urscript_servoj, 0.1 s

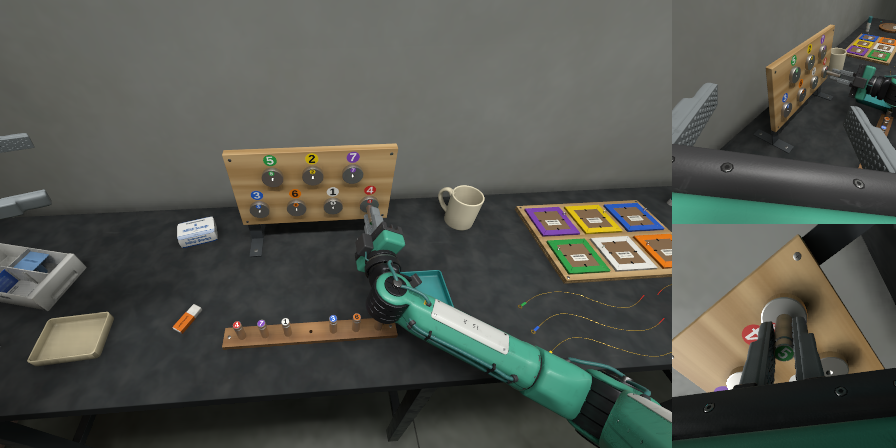R joints 26 29 -58 112 -47 -61 16, 632 -102 127, 100 3 0, -1 45 -89, 15. L joints 11 43 34 118 -72 79 -42, 492 394 375, 58 -80 -17, -81 -55 -19, 110. Torso joints 689. Camera 134 -2 631, 69 -3 -73, -4 -100 0
servoj([0.4605, 0.5034, -1.0174, 1.9512, -0.8185, -1.0622, 0.2817]) # right
rq_move(219) # right
servoj([0.1859, 0.7518, 0.5860, 2.0634, -1.2637, 1.3844, -0.7354]) # left
rq_move(0) # left
set_torso([0.689])

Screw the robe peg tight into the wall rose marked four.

servoj([0.4679, 0.5049, -1.0270, 1.9499, -0.8136, -1.0692, 0.2497]) # right
rq_move(196) # right
